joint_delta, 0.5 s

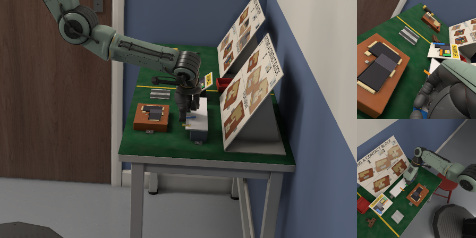R joints 28 27 55 37 -84 -100, 602 -139 38, 3 -2 -100, 39 92 0, 0, tips 22 41 128, 25 66 131, 8 53 88, -13 49 78. Torso joints 787. Base. Camera 30 -1814 861, 29 86 -42, 96 -29 5

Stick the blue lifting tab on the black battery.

R481389707519455558500t500500500i500499500m500499499r500500500 B500500500
